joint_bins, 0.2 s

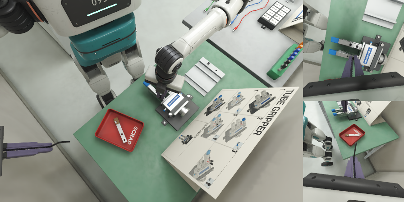R joints 78 91 -75 103 -58 77 -64, 404 -364 142, 16 55 -82, 96 -28 0, 4. L joints 94 28 -96 107 -88 84 -153, 410 79 64, 0 0 -100, 78 62 0, 8. Torso joints 350. Base. Camera 605 -102 703, -28 20 -94, 51 86 3

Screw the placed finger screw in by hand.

128 128 128 128 128 128 128 0 127 128 129 128 127 129 103 46 128 128 128 128
